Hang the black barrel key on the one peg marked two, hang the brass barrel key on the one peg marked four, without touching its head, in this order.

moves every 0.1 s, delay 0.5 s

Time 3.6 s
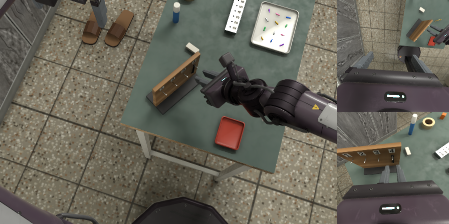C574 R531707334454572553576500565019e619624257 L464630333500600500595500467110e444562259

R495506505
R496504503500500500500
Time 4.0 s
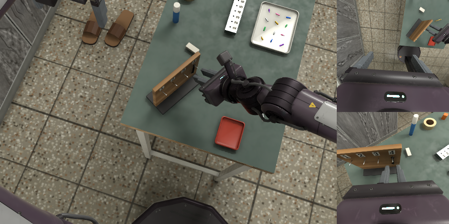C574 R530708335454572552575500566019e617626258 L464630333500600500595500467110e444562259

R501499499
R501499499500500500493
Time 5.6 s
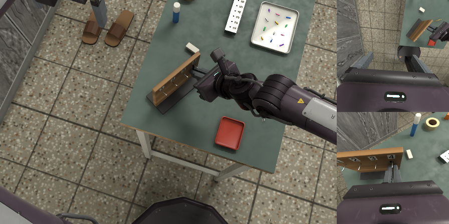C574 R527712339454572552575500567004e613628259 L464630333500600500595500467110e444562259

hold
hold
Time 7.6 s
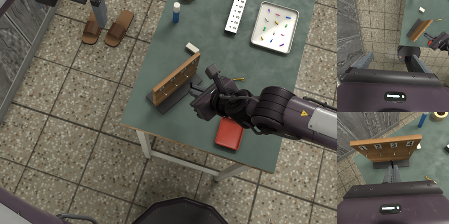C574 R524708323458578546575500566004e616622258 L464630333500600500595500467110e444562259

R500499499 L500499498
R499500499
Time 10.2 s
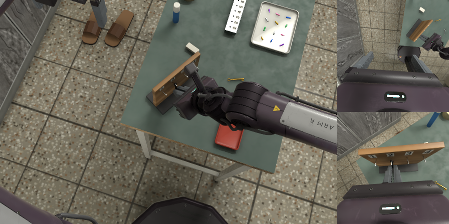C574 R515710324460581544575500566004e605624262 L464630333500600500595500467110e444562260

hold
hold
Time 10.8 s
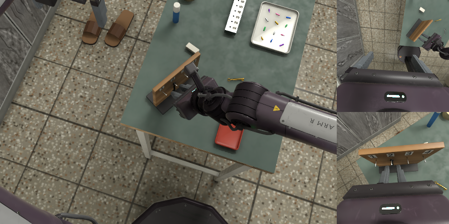C574 R515710324460581544575500566020e605624262 L464630333500600500595500467110e444562260

R541488499497485488500
R545493511495479483500
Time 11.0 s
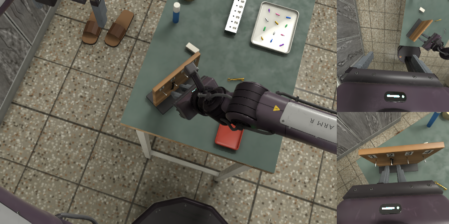C574 R515710324460581544575500566020e605624262 L464630333500600500595500467110e444562260

R544496519494476482500
R541498522494475484500
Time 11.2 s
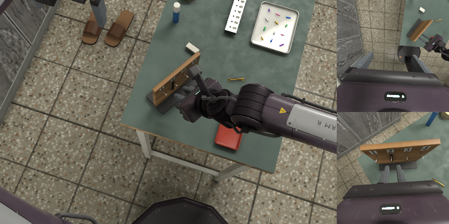C574 R519708321461581543574499568020e608622261 L464630333500600499595500467110e444562260

R539498524493475485500
R539498525492475486500
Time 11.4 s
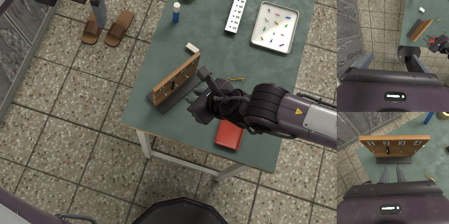C574 R527705319463584540568495573020e613618260 L464630333500600500595500467110e444562260

R536498523492477488500
R531499520493479491500
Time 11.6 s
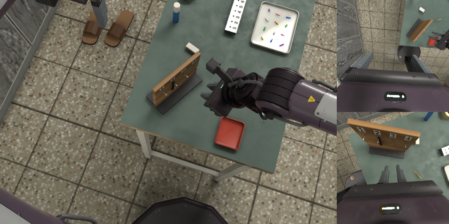C574 R537704323469590530553490584020e613612259 L464630333500600500595500467110e444562260

R521499514495485494500
R512498508497491496500
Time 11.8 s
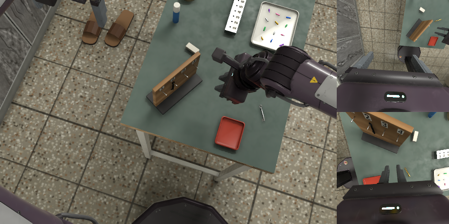C574 R546704328475595520535489593020e609608260 L464630333500600499595500467110e444562260

R506498502499495498500
hold
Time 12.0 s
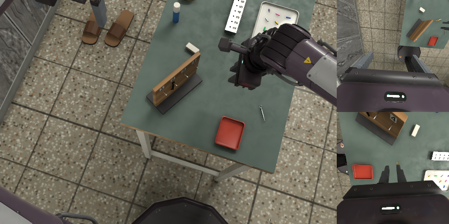C574 R552704333481597512520492598020e600606262 L464630333500600499595500467110e444562259

R501500497
hold
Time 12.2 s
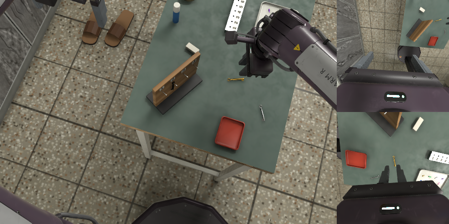C574 R560704339487599502500498600020e590608264 L464630333500600500595500467110e444562259

hold
R500505498e495513501 L500504498e504507504
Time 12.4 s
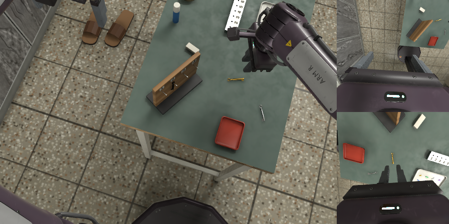C574 R562704341490599499495500600020e585610265 L464630333500600499595500467110e444562259

R501513498e495522501 L501513498e504515504
R501520497e496526501 L501520499e503520504
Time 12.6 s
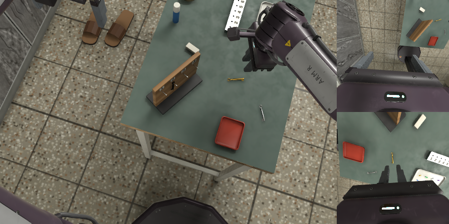C574 R562704340490599499494500600020e584611265 L464630333500600500595500467110e444562259

R501522498e496526501 L501523499e501522504
R501524498e496527501 L501524498e499523504
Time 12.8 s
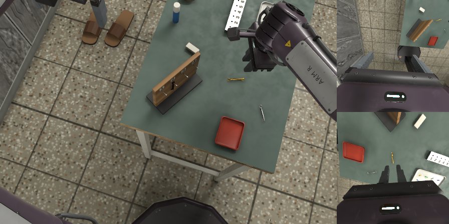C574 R562704340490599499494500600020e584611265 L464630333500600500595500467110e444562259

R501520497e496525500 L501520497e501521504
R501514497e497520500 L500514498e505518503
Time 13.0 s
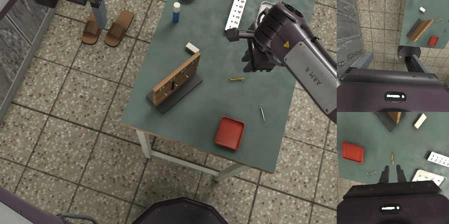C574 R562705341490599500494500600020e584612265 L464631333500600500595500467110e444563259

R501507497e497514500 L501506498e507512503
R501501497 Le506505503
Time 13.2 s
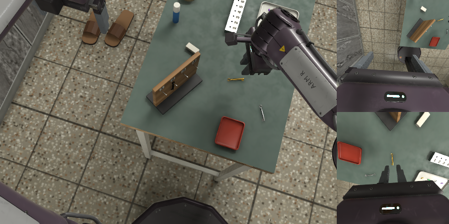C574 R562711340490599499494500600020e583617265 L464637333500600500595500467110e444567259

L501499498
hold
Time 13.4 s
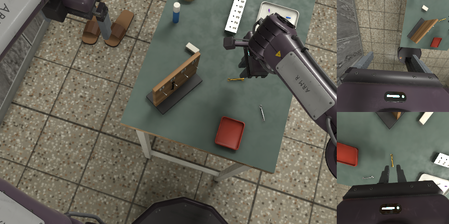C574 R562716341490599499494500600020e583623265 L464643333500600499595500467110e443572260

hold
R500508497
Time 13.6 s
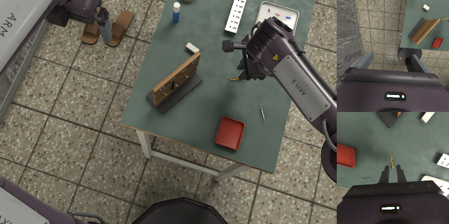C574 R562719341490599499494500600020e583626265 L464645333500600499595500467110e443576260

R500515497
R500518496
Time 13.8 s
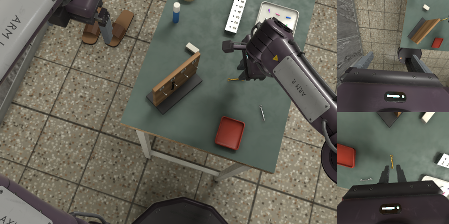C574 R562719341490599500494500600020e584627265 L464645333500600500595500467110e444578259

R501518497
R501515497
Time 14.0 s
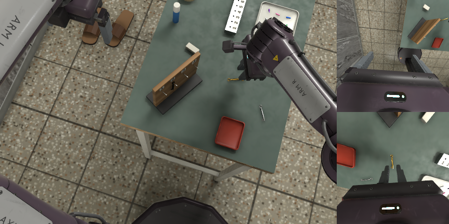C574 R562719340490599500494500600020e584627265 L464645333500600500595500467110e444578259

R500510497
R500505497
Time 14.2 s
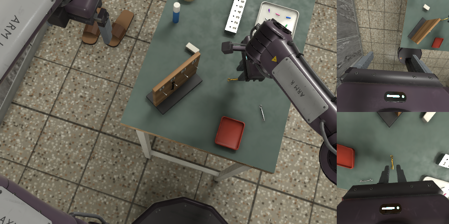C574 R562721340490599499494500600020e583628265 L464645333500600500595500467110e444578259

hold
hold
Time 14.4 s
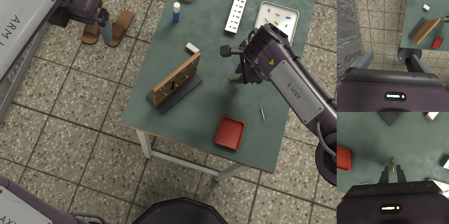C574 R562726340490599499494500600020e583631265 L464645333500600499595500467110e444578259

hold
R501501497500500500493
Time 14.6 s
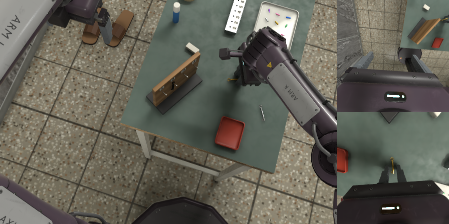C574 R562729340490599499494500600020e582633265 L464645333500600499595500467110e444578259

hold
hold
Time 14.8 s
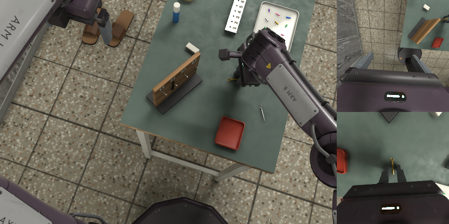C574 R562729340490599500494500600020e582634265 L464645333500600500595500467110e444578259

R500501498500500501493
R500501498500500501495
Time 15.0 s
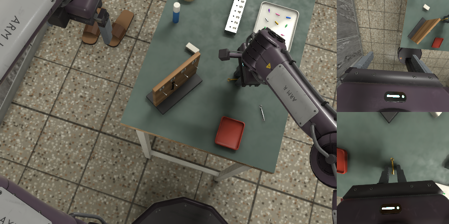C574 R562729340490599500494500600020e582634265 L464645333500600500595500467110e444578259

R501502498500500500497
hold
R501502497500500500497
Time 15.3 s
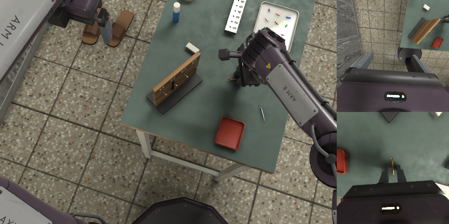C574 R562729340490600499494500600017e582634265 L464645333500600500595500467110e444578260

hold
hold
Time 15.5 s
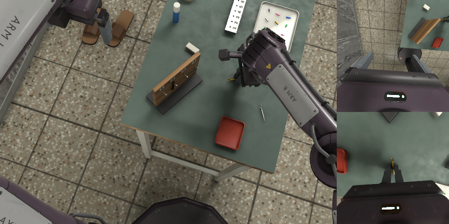C574 R562729340490599499494500600009e582634265 L464645333500600500595500467110e444578259

R501501497500500500504
hold
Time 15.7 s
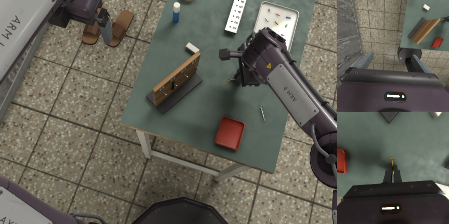C574 R562729340489599499494500600004e582634265 L464645333500600500595500467110e444578260

hold
hold
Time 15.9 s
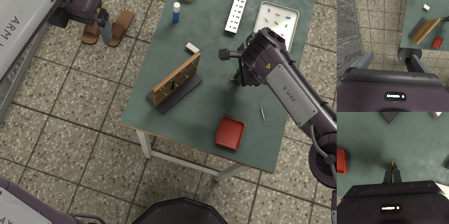C574 R562729340490599499494500600003e582634265 L464645333500600500595500467110e444578260

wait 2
R501494497
R500485497500501501500
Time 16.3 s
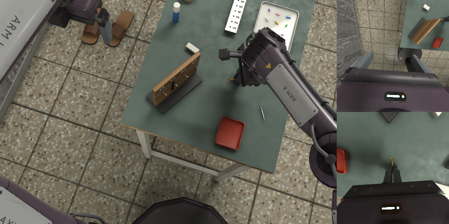C574 R562729340490599499494500600004e582634265 L464645333500600500595500467110e444578260

R498476497503503505500e519487499
R494472494505505510500
R489476492508509516500
R483483492510512522500
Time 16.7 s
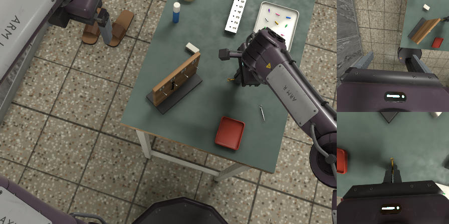C574 R562729340490599499494500600004e582634265 L464645333500600500595500467110e444578260

R479486493511513526500
R479488493511513528500
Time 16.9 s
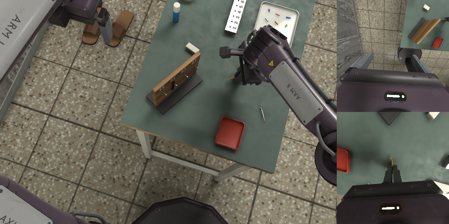C574 R561725340488599500495499600004e583632265 L464645333500600499595500467110e444578259

R479490493510513528500
R479491493508512529500
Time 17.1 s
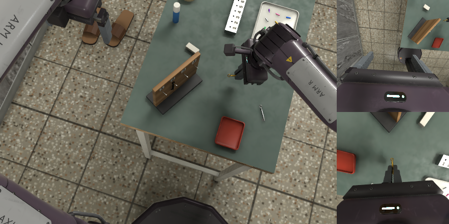C574 R559719339480598506501494600004e592627264 L464645333500600499595500467110e444578259

R479491493507510530500
R480492493507509530500
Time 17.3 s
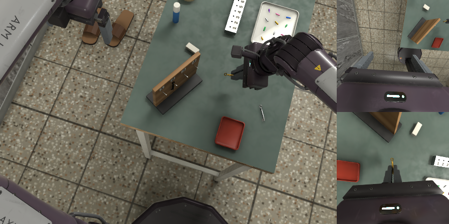C574 R555716338464592517512487598004e608627261 L464645333500600500595500467110e444578259

R481493494507508530500
R481493495507507530500
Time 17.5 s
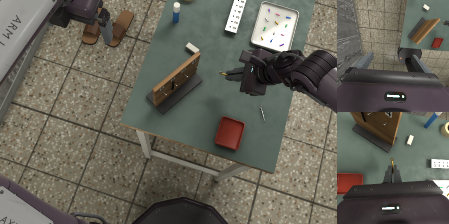C574 R551713337448581529525482595004e621632255 L464645333500600499595500467110e444578259

R480494496506505528500
R482497497505504525500
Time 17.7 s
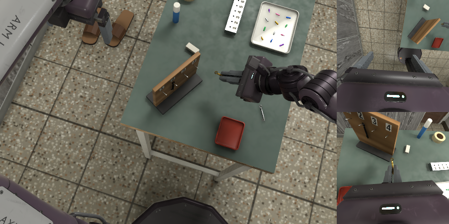C574 R546711335435566538537484591004e630640249 L464645333500600499595500467110e444578259

R485498499503502518500
R490499501502501511500
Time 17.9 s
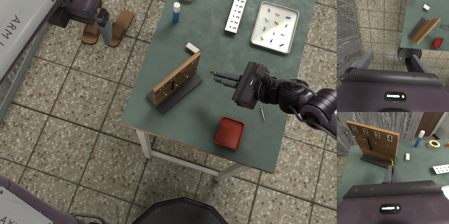C574 R541709334425548546547488588004e635649244 L464645333500600499595500467110e444578259

R494500501501501505500
R497501499
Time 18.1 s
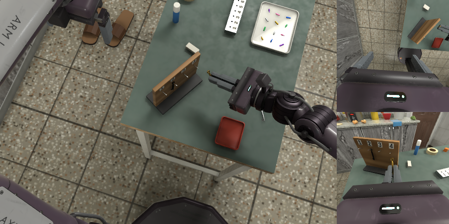C574 R538708334420533551552493585004e636659239 L464645333500600500595500467110e444578260

hold
R500500499
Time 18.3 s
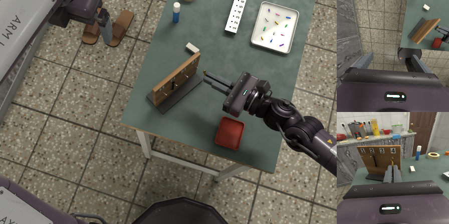C574 R534707334417515554555500584004e633668237 L464645333500600500595500467110e444578260

hold
hold
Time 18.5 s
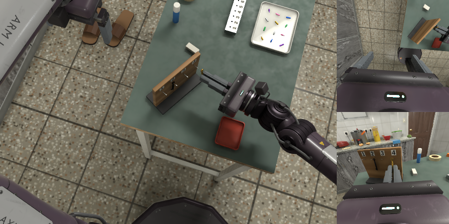C574 R532707334417507555556505583004e631672237 L464645333500600500595500467110e444578260

hold
R499500500
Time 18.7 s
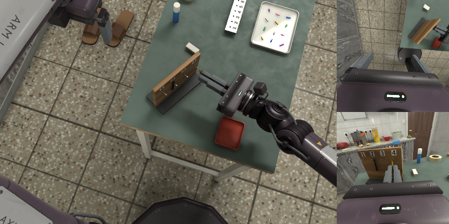C574 R531707335417506556556505583004e630673237 L464645333500600499595500467110e444578260

R497501502
R497502502
R497502502
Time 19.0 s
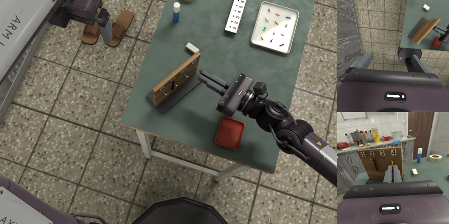C574 R531707335417506556556505583004e630673237 L464645333500600500595500467110e444578260

R497501502
R497501502
R497501503
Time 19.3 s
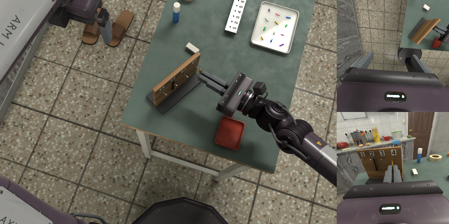C574 R531707335417506556556505583004e629673237 L464645333500600500595500467110e444578260

R496501503
R497501502
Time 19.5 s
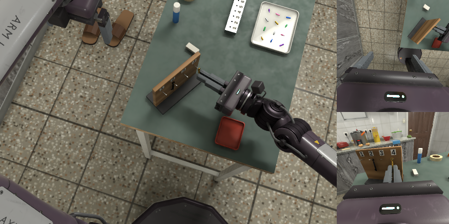C574 R530708336417506555556505583004e628674238 L464645333500600500595500467110e444578260

R498501501
hold
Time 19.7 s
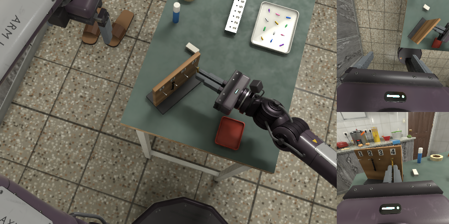C574 R529708337417506555556505583004e627674239 L464645333500600500595500467110e444578260

R500500499
hold
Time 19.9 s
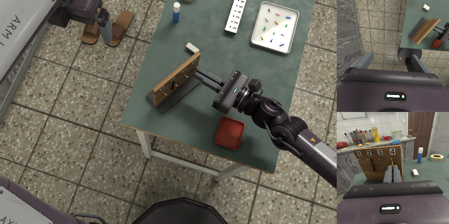C574 R528709338417506555556505583004e626674239 L464645333500600500595500467110e444578260

hold
R501499498500500500516
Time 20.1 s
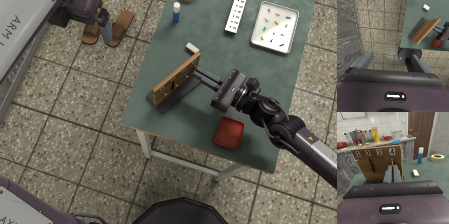C574 R527709338417506555556505583004e625675240 L464645333500600500595500467110e444578260

hold
hold
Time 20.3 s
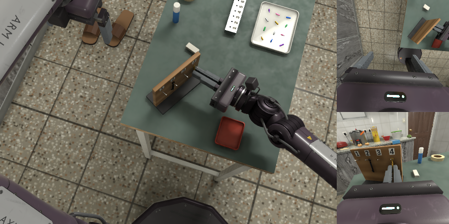C574 R527709339417506556556505583004e624675240 L464645333500600499595500467110e444578260

hold
hold
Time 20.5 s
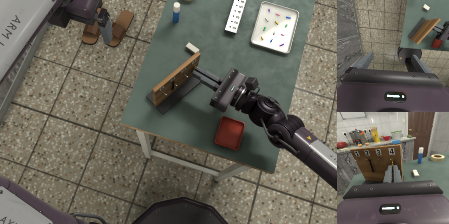C574 R527710339417506556556505583004e624675240 L464645333500600500595500467110e444578260

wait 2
R506497495
R512496489
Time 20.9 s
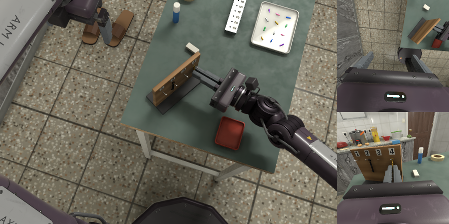C574 R527710339417506556556505583008e624675240 L464645333500600499595500467110e444578260

R517494485
R520493482
